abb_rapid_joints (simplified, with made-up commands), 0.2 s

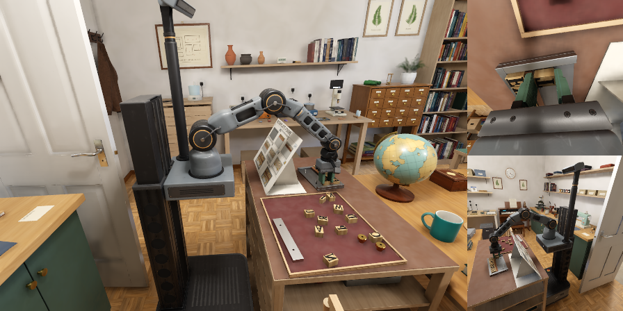R joints -3 60 72 0 48 86, 625 26 45, 0 -1 -100, -99 -11 0, 33. Torso joints 578. Base. Camera 153 -907 574, 3 93 -38, 100 -5 -3
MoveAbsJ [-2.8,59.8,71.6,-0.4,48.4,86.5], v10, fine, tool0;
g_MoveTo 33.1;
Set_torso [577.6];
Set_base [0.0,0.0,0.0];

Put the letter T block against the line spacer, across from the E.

MoveAbsJ [-2.4,60.9,70.1,-0.4,48.7,86.1], v40, fine, tool0;
g_MoveTo 27.1;
